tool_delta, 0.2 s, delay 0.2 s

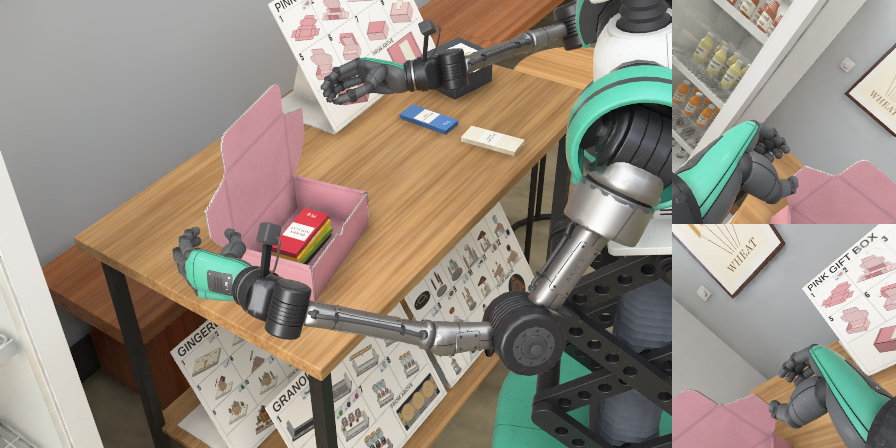R -52 848 1472, -81 21 -54, -56 -2 83, 36, tips 15 21 124, 21 72 125, 4 73 125, -12 73 122, -28 75 109. L -235 836 1048, -10 19 98, 99 5 9, 35, tips 15 -22 124, 21 -72 125, 4 -72 126, -13 -72 122, -27 -75 109. Base. Camera 1040, -4 62 79, 100 6 0

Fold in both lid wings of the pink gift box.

R511486540498504502499t500501500i500501500m500499500r500500500l500500500 L497498541501501494501t500500500i500500500m500500500r500500500l500501500 B500500500
